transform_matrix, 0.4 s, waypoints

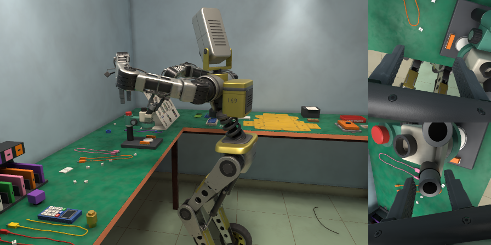R 390 62 238, 50 13 -85, -69 -53 -49, 41. L 461 201 293, -1 0 -100, 27 -96 0, 70. Base. Camera -431 1294 540, 44 -86 -26, -89 -45 -1
right matrix: 0.521 -0.689 0.504 0.390 -0.835 -0.533 0.134 0.062 0.176 -0.491 -0.853 0.238; gripper: 0.041
left matrix: 0.963 0.268 -0.005 0.461 0.268 -0.964 -0.001 0.201 -0.005 -0.001 -1.000 0.293; gripper: 0.070
base: 0.000 0.000 0.000

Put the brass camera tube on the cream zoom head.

right matrix: 0.521 -0.689 0.504 0.375 -0.835 -0.533 0.134 0.040 0.176 -0.491 -0.853 0.267
